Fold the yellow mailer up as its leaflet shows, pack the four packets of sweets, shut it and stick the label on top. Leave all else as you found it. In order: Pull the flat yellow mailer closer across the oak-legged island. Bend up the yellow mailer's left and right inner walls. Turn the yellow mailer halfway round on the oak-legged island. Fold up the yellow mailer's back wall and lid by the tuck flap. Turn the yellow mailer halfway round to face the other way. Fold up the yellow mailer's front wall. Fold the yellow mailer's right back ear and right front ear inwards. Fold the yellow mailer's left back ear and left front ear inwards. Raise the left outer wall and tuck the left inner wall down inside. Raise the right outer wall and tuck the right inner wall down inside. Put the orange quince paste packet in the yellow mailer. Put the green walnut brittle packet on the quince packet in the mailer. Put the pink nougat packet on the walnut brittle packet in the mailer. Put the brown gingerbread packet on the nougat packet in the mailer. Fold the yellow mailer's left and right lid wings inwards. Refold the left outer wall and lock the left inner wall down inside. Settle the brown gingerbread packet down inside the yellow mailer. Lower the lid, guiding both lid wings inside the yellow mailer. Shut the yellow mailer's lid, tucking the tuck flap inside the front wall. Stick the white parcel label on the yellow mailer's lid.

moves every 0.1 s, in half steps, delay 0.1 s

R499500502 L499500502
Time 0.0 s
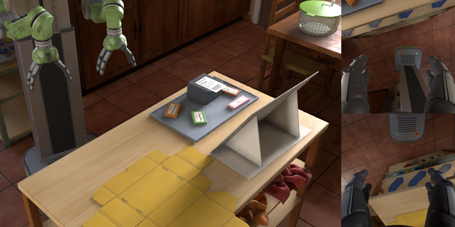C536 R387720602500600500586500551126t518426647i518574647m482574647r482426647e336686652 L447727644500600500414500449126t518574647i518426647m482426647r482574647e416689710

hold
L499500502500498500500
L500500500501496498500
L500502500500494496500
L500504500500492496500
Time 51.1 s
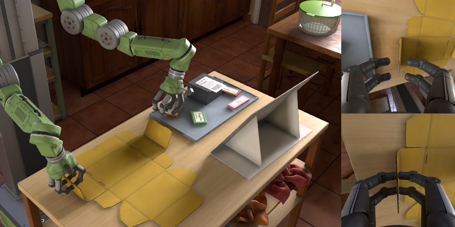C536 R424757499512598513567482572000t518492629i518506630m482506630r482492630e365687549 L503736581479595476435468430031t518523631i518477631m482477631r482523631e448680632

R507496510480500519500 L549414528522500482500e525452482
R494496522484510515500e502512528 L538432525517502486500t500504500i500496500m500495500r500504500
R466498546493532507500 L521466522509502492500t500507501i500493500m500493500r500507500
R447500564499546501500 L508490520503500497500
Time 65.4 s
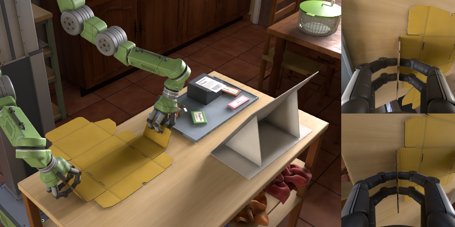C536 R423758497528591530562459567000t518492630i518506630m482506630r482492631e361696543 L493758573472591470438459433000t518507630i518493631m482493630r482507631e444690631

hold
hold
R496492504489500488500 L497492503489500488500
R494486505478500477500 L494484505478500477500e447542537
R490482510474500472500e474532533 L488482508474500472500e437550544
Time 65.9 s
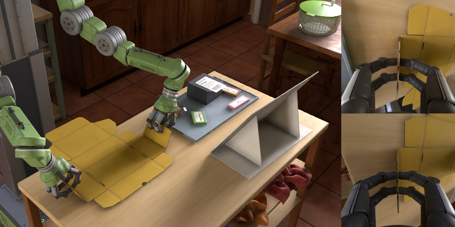C536 R423757497535591523559460570000t518492630i518506630m482506631r482492631e357700548 L493757573479591463435459436000t518507630i518493631m482493630r482507631e439694635

R490482510474500472500e456542555 L488482508474500472500e464526523
R491484508473500471500e474528533 L491484508473502471500e439538541
R491488508473500471500e454542560 L491488508473500471500e461532526
R490488510473500471500e472528537 L488488508473500471500e434542541
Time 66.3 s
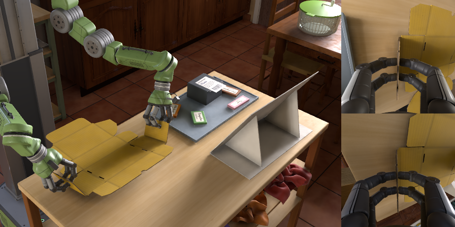C536 R421753498553585506551463577000t518492630i518506630m482505631r482491631e348707560 L492753574497585447427462444000t518507630i518493631m482493630r482507631e426701644

R490488512474500470500 L488488511474500470500
R488490514473500471500 L487490512473500471500
R487492512473500471500 L488492511473500471500
R488494511473500471500 L488494511473500471500
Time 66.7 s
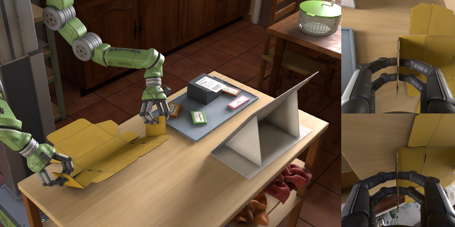C536 R420750500567574493545467583000t518492630i518506630m482505631r482491631e339713572 L490751575511574434421467449000t518507630i518493631m482493630r482507631e412708651

R488498511473500471500 L488496511473500471500i500522483m500521485r500477483
R488498511473500471500 L487498510473500471500
R488500511477500475500 L488500511475500474500
R497502503495500494500 L496502504493500493500
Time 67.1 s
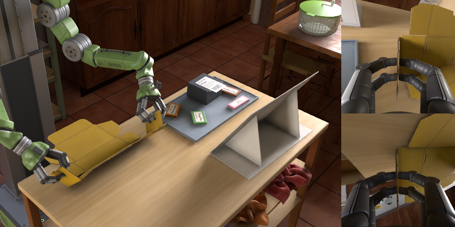C536 R418749502581555480538476589000t518492630i518506630m482505631r482491631e333716583 L488749577526554420414475455000t518507630i518493631m482493630r482507631e401712657

R506504495514500515500 L506504495514500515500
R513504490523500525500 L512506489523500525500
R513506490526500528500 L512506489525500526500
R510508490526500528500 L509508492526500528500
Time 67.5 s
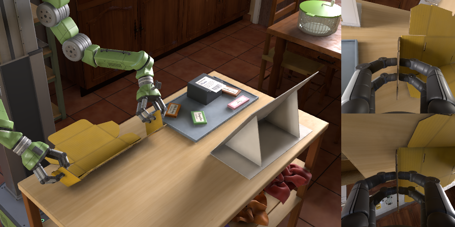C536 R420750500572568488543469585000t518492630i518506630m482506631r482492631e337714575 L490750576517568428418469452000t518507630i518493631m482493630r482507631e410709653

R507510493526500528500 L507510493526502528500
R506512495525500529500 L506512492525502526500
R509512495523500528500 L506512492526500525500
R509514495525500526500 L507512493526500525500
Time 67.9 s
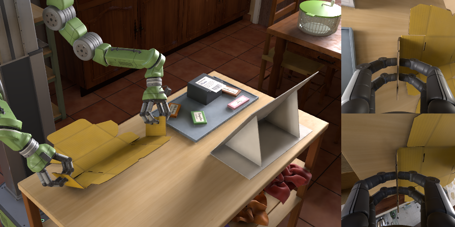C536 R421752499556582502550464579000t518492630i518506630m482505631r482492631e346708563 L492752574501582443425463445000t518507630i518493631m482493630r482507631e423704646

R507516493526500528500 L507514493525500526500
R507516493526498528500 L507514493525500526500
R507516496525498526500 L504514493525500526500
R504516496525500526500 L504514493525502526500
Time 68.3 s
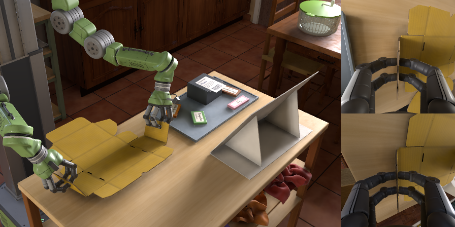C536 R422755498541589518556460572000t518492630i518506630m482505631r482491631e355700550 L493756573485589458433460438000t518507630i518493631m482493630r482507631e436696637

R503514497522500526500t500512492m500479483r500523482 L504512496522502523500t500491493i500517488m500516490r500482488
R503506500512500516500 L501506499515500513500t500497498i500507496m500506497r500493496
L499498501506500503500t500501500i500500501m500499500r500500501
Lt500501500i500499500r500501500
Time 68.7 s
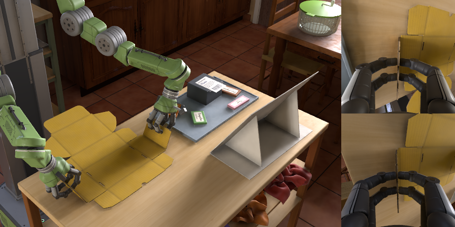C536 R423758497528591530563459567000t518492630i518505631m482506631r482492631e361694543 L493758573472591471438459433000t518507630i518493631m482493631r482507631e445690631

R497498503 Lt500502500i500498500m500498500r500502500
Lt500502499i500498499m500498499r500502499
Lt500506500i500493499m500494499r500506499
Lt500511501i500488499m500489499r500511499
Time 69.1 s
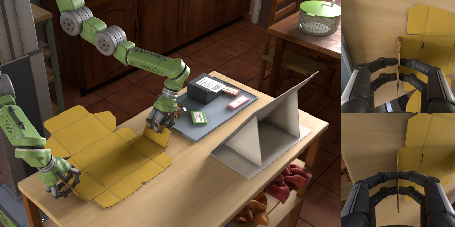C536 R422758497528591529562459567000t518492630i518505631m482506631r482492631e361694543 L493758573472591470438459433006t518511630i518490631m482490630r482511631e444690631

Lt500509501i500490500m500490500
L499498501t500505500r500506500
Li500498500
hold
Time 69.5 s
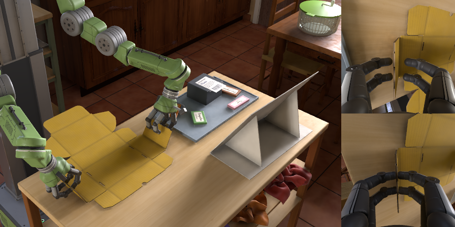C536 R423758497528591529562459567000t518492630i518505631m482506631r482492631e361694543 L493758573472591470438459433024t518520631i518480631m482480630r482520630e444690631

L498492504t500501500i500499500m500499500r500501500
L501456516500504497500t500507501i500493500m500494500r500507500
L498422524502508493500t500511500i500489500m500489500r500511500
Re503496497 L470426520505518487500e464494512
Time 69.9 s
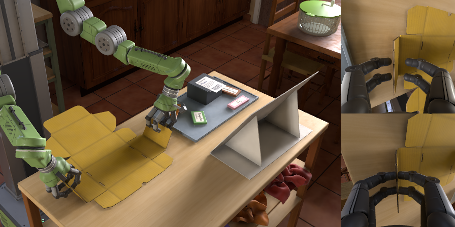C536 R423758497528591529562459567000t518492630i518505631m482506631r482492631e361694543 L494750575474592471435461435035t518526631i518475631m482475630r482525630e443688633

L439450514506526483500t500505500m500494500
L423466506508530479500
L421472503506530478500
L419474502508530479500
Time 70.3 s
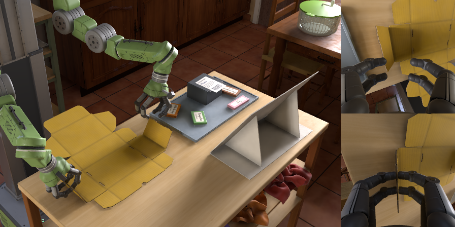C536 R422758497528591529562459567000t518492630i518505631m482506631r482491631e361694542 L482741577483596478420474446046t518531631i518469631m482469631r482530630e428691636

L418474503508530479500
L419476505508530479500
L419476505508532479500
L419476505508532479500
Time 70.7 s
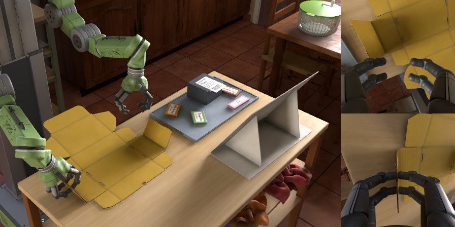C536 R422758497528591530562459567000t518492630i518505631m482506631r482491631e361694542 L463735578498599486406493466046t518531631i518469631m482469631r482531630e414692642

L419476505508530479500
L418482503506532480500
L416490505506534483500
L414502505505534487500
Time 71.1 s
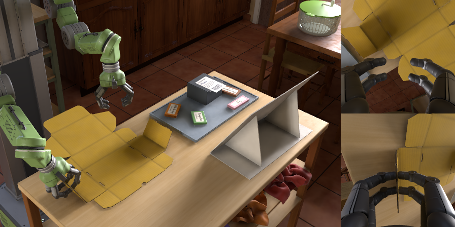C536 R422758497528591530562459567000t518492630i518505631m482506631r482491631e361694542 L449732578509599489401507486046t518531631i518469631m482469631r482531630e404694649

L412510503503534489500
L412514503502536490500
L412516503502538490500
L412516503502536490500
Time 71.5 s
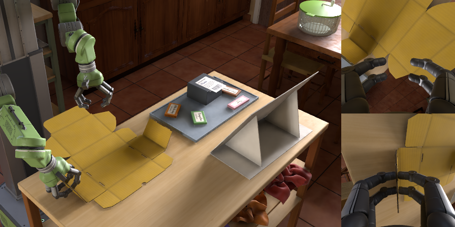C536 R422758497528591529562459567000t518492630i518505631m482506631r482491631e361694542 L430734579516598488402517512046t518531631i518469631m482469631r482531630e399696658

L412516503503536492500
L412516503503536492500
L414516502500536492500
L412516503500536492500
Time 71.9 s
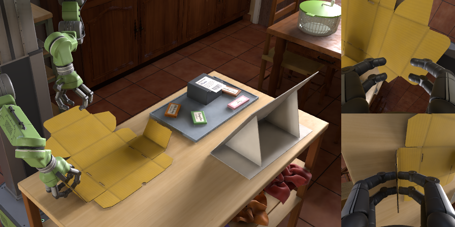C536 R422758497528591529562459567000t518492630i518505631m482506631r482492631e361694542 L409737579520597484412525541046t518531631i518469631m482469631r482531630e399698663

L412516503503536492500
L414516502503536492500
L419514502500534492500
L448510503500522494500
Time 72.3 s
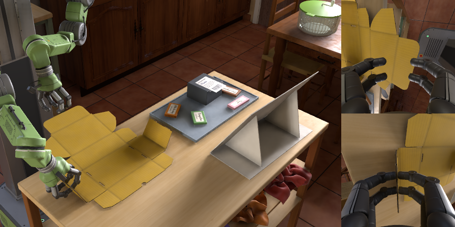C536 R422758497528591529562459567000t518492630i518505631m482506631r482492631e361694542 L393741579523595480426530560046t518531631i518469631m482469631r482531630e401699663

L483502502500508500500
L499498501
hold
L500502503
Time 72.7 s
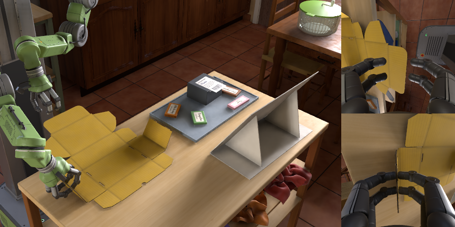C536 R422758497528591529562459567000t518492630i518505631m482506631r482491631e361694542 L389741579523595479431531565046t518531631i518469631m482469631r482531630e401699663

L501518501501500501500
L501536499503500503500
L501544499
L501546501501500501500
